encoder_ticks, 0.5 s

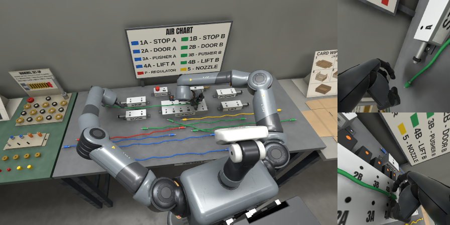R joints 110 47 -103 88 -103 100 -89, 560 -155 45, -20 -36 -91, 76 -65 9, 10, tips 17 28 107, 26 65 109, 6 43 74, -13 41 65. L joints 104 64 -119 62 -96 28 -173, 773 381 55, 28 51 -81, -94 31 -13, 10, tips 17 -28 107, 26 -65 109, 6 -44 75, -13 -41 66. Torso joints 517. Base. Camera -82 229 854, 61 -19 -77, -32 -95 -3
3297,2581,877,3054,877,3187,1030,10,17,28,107,26,65,109,6,43,74,-13,41,65,3228,2776,694,2753,953,2371,81,10,17,-28,107,26,-65,109,6,-44,75,-13,-41,66,517,0,0,2048

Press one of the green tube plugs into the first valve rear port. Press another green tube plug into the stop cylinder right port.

3335,2545,857,3029,876,3226,961,10,17,28,107,26,65,109,6,44,75,-13,40,66,3228,2776,694,2752,954,2371,80,10,18,-28,107,26,-65,109,6,-44,75,-13,-41,66,517,0,0,2048
